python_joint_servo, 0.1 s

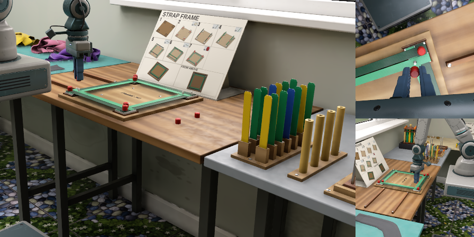R joints -9 31 -5 141 19 9 4, 374 21 75, 0 0 -100, 32 95 0, 15. Torso joints 525. Base. Camera -549 -1202 422, 73 62 -31, 65 -76 3
arm.servo_j([-0.149, 0.548, -0.089, 2.457, 0.331, 0.148, 0.069])
arm.gripper.move(0.015)
torso.move(0.525)
base.move(0.000, 0.000, 0.000)

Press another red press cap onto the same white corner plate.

arm.servo_j([-0.155, 0.548, -0.092, 2.457, 0.331, 0.148, 0.072])
arm.gripper.move(0.000)
